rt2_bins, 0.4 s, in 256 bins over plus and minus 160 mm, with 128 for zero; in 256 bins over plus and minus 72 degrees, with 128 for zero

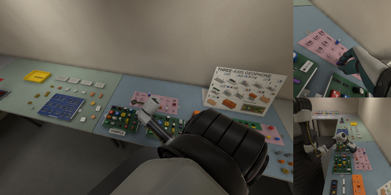R 359 -373 66, 5 -5 -100, 58 -81 7, 0, tips 15 39 124, 24 54 126, 6 55 125, -10 42 56, -22 42 51. Base. Head -41 52. Camera 47 -54 737, 47 -41 -78, -66 -75 0

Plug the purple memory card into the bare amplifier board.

0 93 140 117 128 128 128 255 128 128 128 128 128 128 128 128 128 128 128 128 128 128 128 128 128 128 128 128
